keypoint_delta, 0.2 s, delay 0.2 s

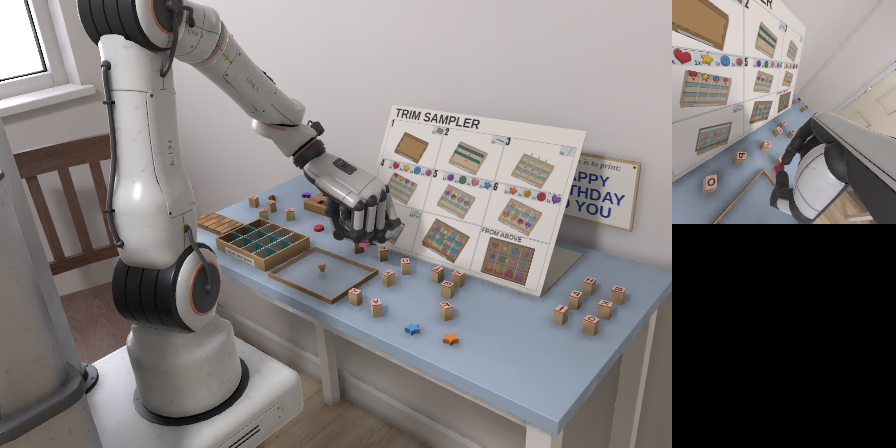R 10 552 1049, 4 100 -4, 91 -5 -41, 5, tips 24 47 155, 25 82 157, 9 64 89, -14 61 80, -31 59 73. Base. Camera 623, -4 43 90, 100 8 0

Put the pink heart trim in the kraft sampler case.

R410504560500499500494501508t501506498i501494497m500500500r500500500l501500501 B500500500
